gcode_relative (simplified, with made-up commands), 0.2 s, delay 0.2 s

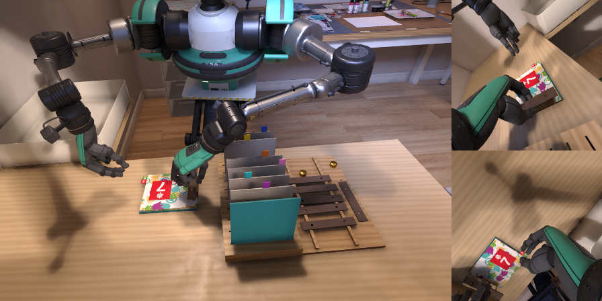R 511 -192 92, -14 73 -67, 12 -66 -74, 11, tips 14 34 124, 23 60 126, 6 60 125, -10 40 66, -22 39 59. L 498 -11 50, -2 -2 -100, -23 97 -1, 17, tips 14 -30 124, 24 -61 125, 6 -63 125, -10 -43 56, -22 -42 51. Base. Camera 990 154 570, -76 -11 -64, -12 99 -3

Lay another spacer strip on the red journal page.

T1 G91 G1 X0.0 Y0.0 Z0.0 A0.0 B0.0 C0.0 S10.7
T2 G91 G1 X0.9 Y-0.2 Z-6.6 A3.0 B0.3 C0.0 S2.6
